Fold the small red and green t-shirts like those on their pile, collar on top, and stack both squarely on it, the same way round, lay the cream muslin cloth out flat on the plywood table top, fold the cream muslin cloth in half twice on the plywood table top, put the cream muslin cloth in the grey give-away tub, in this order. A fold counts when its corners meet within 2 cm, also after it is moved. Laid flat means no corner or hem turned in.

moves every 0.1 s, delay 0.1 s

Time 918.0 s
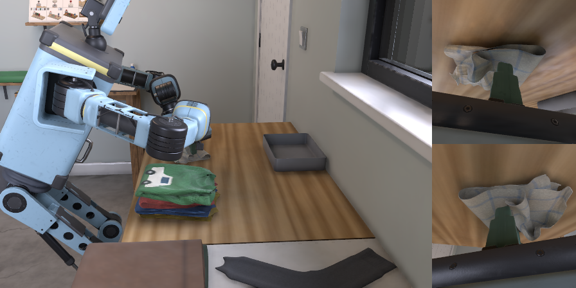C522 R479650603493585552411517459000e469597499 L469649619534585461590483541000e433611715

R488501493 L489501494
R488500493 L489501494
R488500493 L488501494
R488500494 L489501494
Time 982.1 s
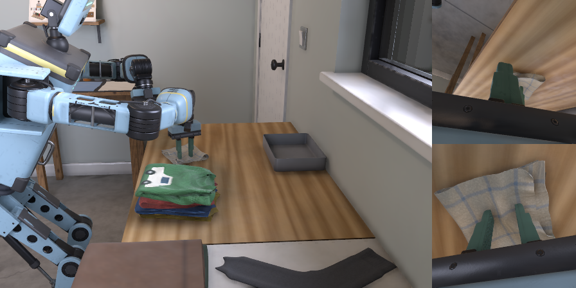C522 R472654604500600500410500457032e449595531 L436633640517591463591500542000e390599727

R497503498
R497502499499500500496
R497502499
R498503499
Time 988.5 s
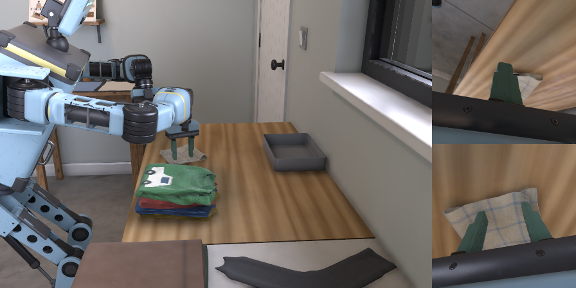C522 R471651594499600499410499457051e448594521 L436633640517591463591500542000e390599727

R499507500
R499507500
R499507500
R500507500500500500497
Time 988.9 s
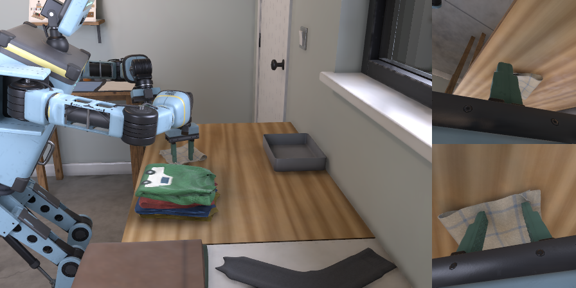C522 R471654594500600500410500457051e448595521 L436633640517591463591500542000e390598727

R499507499500500501496
R499505499
R499504499499500501503
R499503499
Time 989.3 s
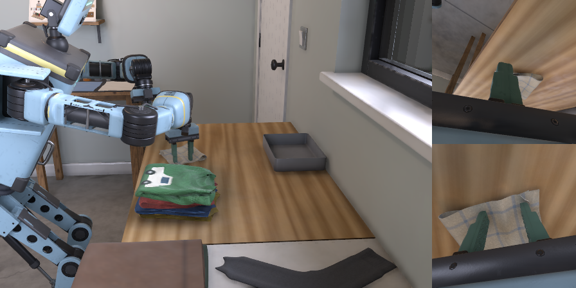C522 R471654594500600500410500457047e448595521 L436633640517591463591500542000e390599727

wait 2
R500502499
hold
R499502499500500500496
R498502499
R498502499500500501496
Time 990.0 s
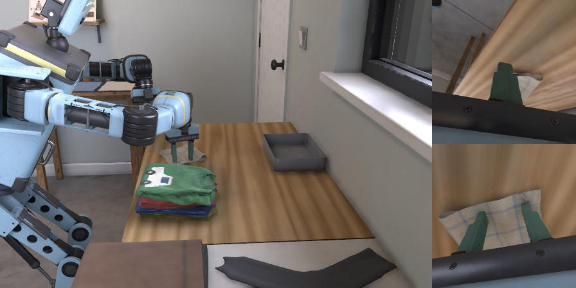C522 R471654594500600500410500457046e448595521 L436633641517591463591500542000e390599727

R498503499
R498502498500500500496
R497502498
R497503498500500501496
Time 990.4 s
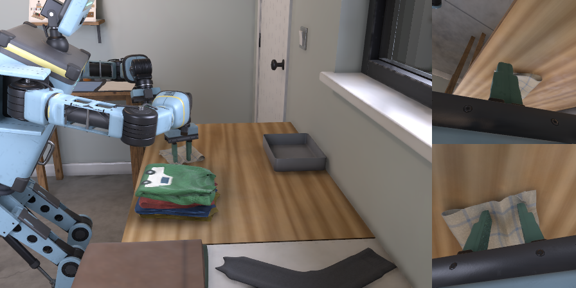C522 R470654593500600500410500457039e448595520 L436633641517591463591500542000e390599727

hold
R497502499499500501496
R497502498
R498503499500500500500
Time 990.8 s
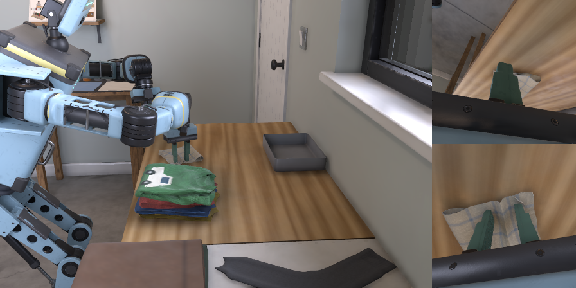C522 R469654593500600499410499457031e448595520 L436633640517591463591500542000e390599727

hold
R498502499500500500504
hold
R498502498499500501504
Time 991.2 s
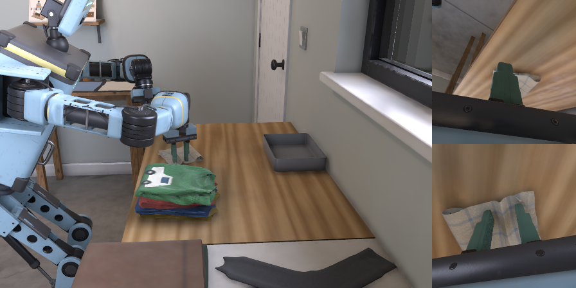C522 R469654593500600500410500457035e448595519 L436633640517591463591500542000e390599727

R497502498
R497502499500500500504
R497503499
R498502499500500501504
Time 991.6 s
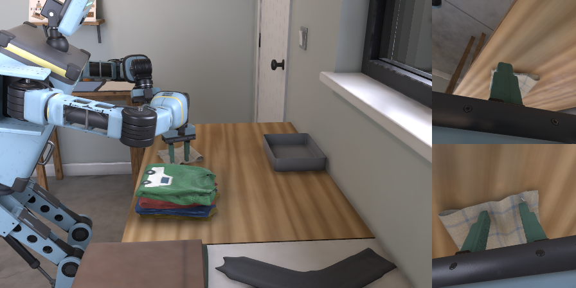C522 R468654592500600500410500457043e448595519 L436633640517591463591500542000e390599727

R497502498
R497503498500500500504
hold
R498502499
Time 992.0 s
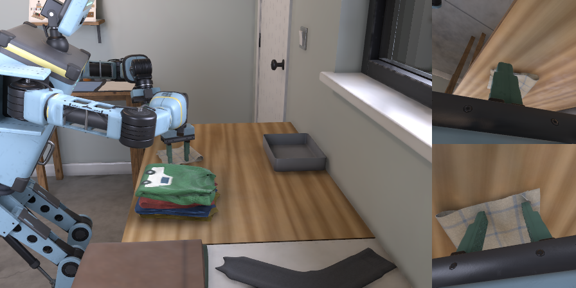C522 R467654592500600500410500457051e447596518 L436633640517591463591500542000e390599727

hold
hold
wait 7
R500496499
R500490499500500501497
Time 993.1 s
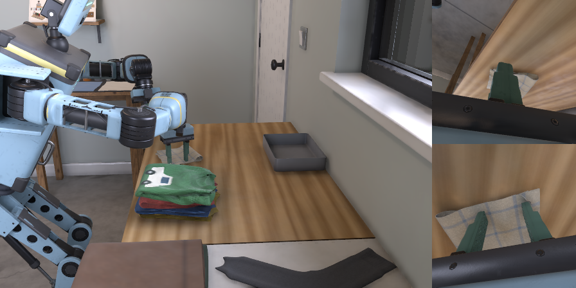C522 R467654592500600500410500457051e447595518 L436633640517591463591500542000e390599727

R501485500
R501483502
R504483508
R507484513
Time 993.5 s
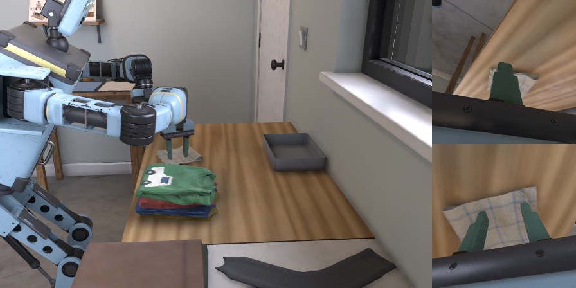C522 R467647592499600500410499457048e448592519 L436633640517591463591500542000e390599727

R510487516
R511491517500500500496
R512495517
R513496517
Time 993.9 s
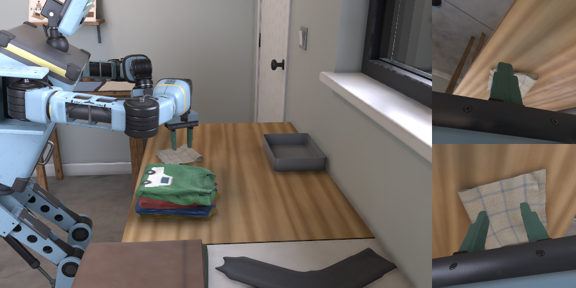C522 R472642599499600500410499457044e450590527 L436633640517591463591500542000e390599727

R515497517
R515498516500500500497
R515499515
R514499515
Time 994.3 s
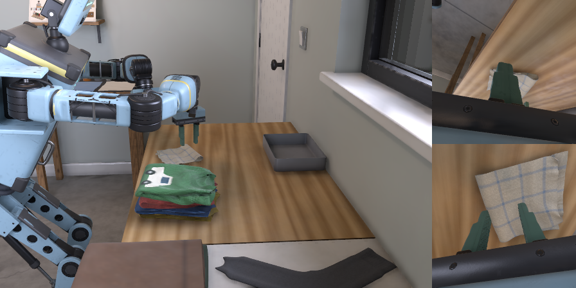C522 R478641606499600500410499457041e450589536 L436633640517591463591500542000e390599727

R513499514
R512499512
R507500507
hold
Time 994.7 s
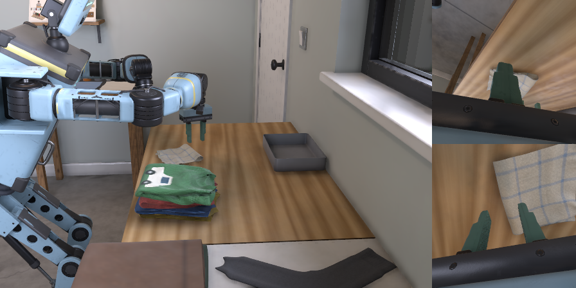C522 R483641612499600500410499457041e450588543 L436633641517591463591500542000e390598727

hold
hold
R500500500
R498500498
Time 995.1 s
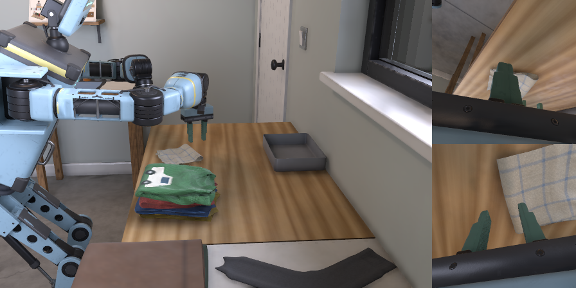C522 R484641612499600500410499457041e450588543 L436633640517591463591500542000e390599727

R494501494
R490502490500501500503
R487502488
R486503487
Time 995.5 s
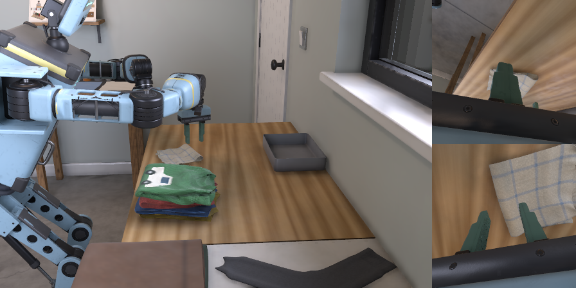C522 R480642608499600500410499457044e450589537 L436633640517591463591500542000e390599727

R485504486
R485505486500500500503
R484506486
R484507486
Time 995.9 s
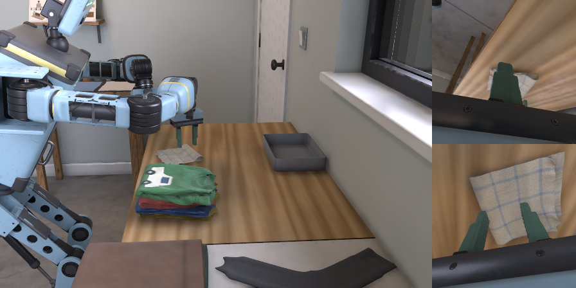C522 R473644602500600500409500457047e450591529 L436633640517591463591500542000e390599727

R485508486
R486508487499501500504
R487509489
R488509490
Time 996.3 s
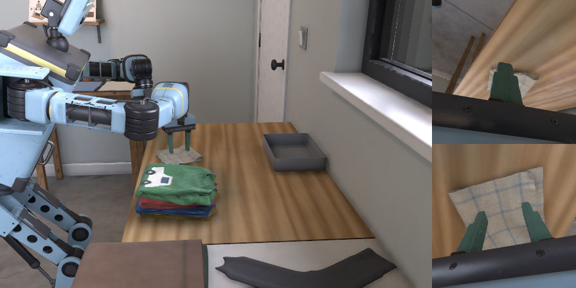C522 R467647597500600499409500458051e449593523 L436633640517591463591500542000e390599727

R490508491
R493505494
hold
R499501500
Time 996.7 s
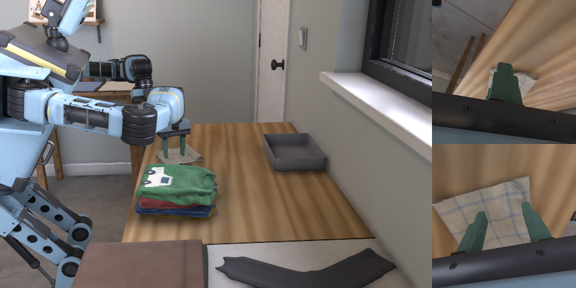C522 R463650594500600499409499458051e448594519 L436633641517591463591500542000e390599727

hold
R500500500
R500502500
R500506500
R499509500
R499509499
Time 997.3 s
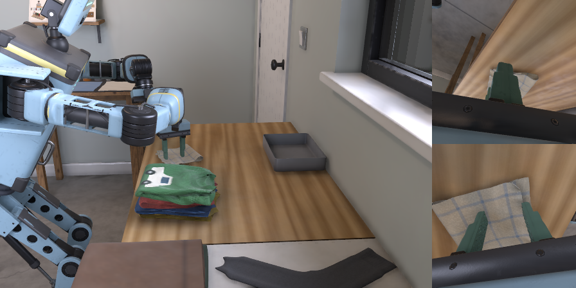C522 R463651594500600499409499458051e448595520 L436633640517591463591500542000e390599727

R499509499
R499509499
R500507500
hold
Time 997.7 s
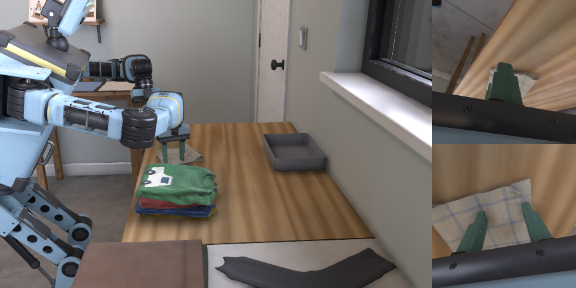C522 R463654594500600499409500458051e448597519 L436633640517591463591500542000e390598727

R499504500
R499503500
R500502500
hold
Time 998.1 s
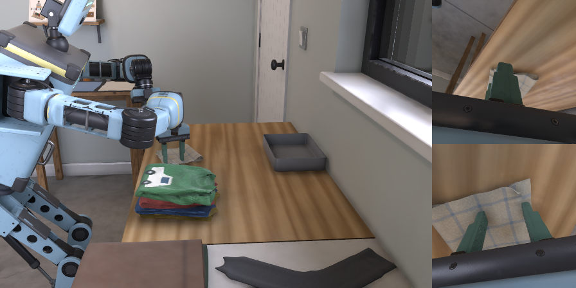C522 R463654594500600499409500458051e448597519 L436633640517591463591500542000e390599727

hold
R500501500
R500501500500501501497
R501502500
R501502501500500500497
R501501501
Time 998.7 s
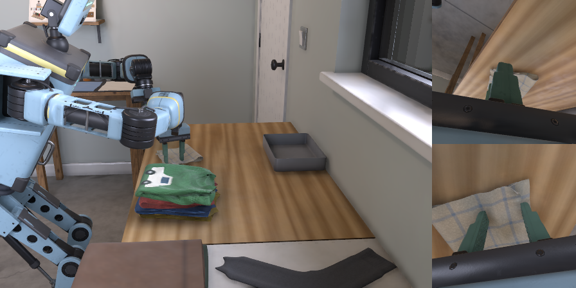C522 R463654594499600499409499459045e448597520 L436633641517591463591500542000e390599727

R502501501500500500496
R502502501
R502502501500500500497
R502502500
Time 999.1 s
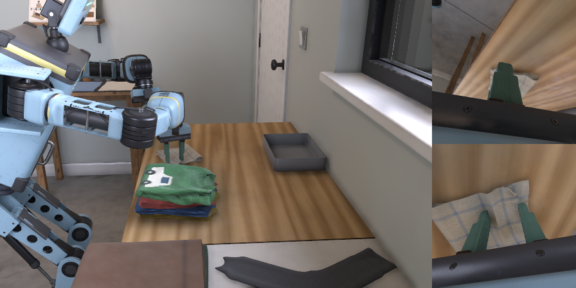C522 R464654595500600499409499459039e448597520 L436633640517591463591500542000e390599727

R502501500500500500496
R503502501
hold
R501501500
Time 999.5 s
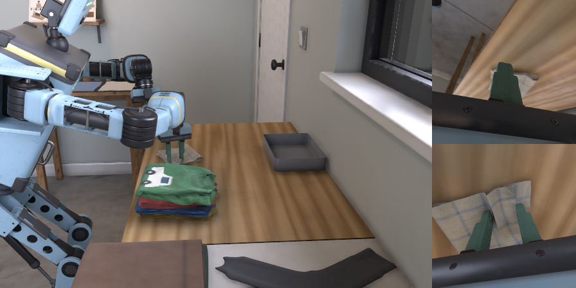C522 R465654595500600499409500459035e448597520 L436633640517591463591500542000e390599727

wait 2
R501498500
R501495500500500500504
R501493500
R500492499500500500508
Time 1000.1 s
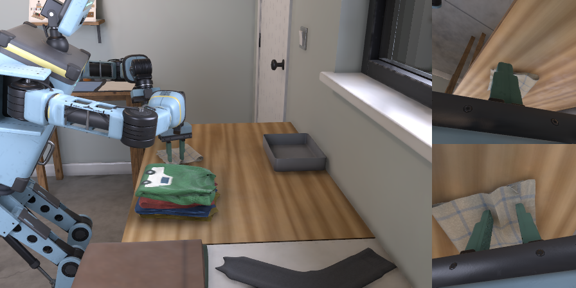C522 R465652595500600499409499459039e448596520 L436633640517591463591500542000e390599727

R499493499
R498496499500500500506
R497498499
R497499499500500500505
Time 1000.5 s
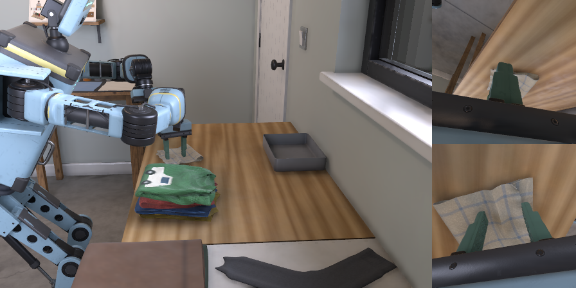C522 R464650595500600499409500459051e448595520 L436633640517591463591500542000e390599727

R498500499
R498501499500500501504
hold
R499501499500500500500
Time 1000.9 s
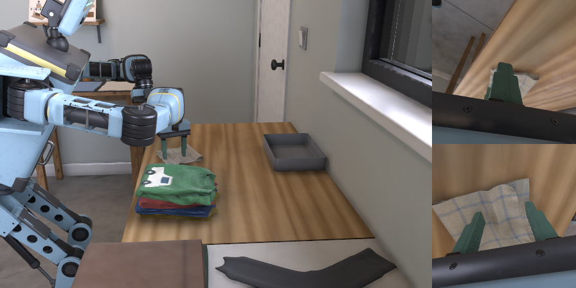C522 R463650594499600499409499459060e448595519 L436633640517591463591500542000e390599727

hold
hold
hold
R501500497500500500503
R501499494500500500507
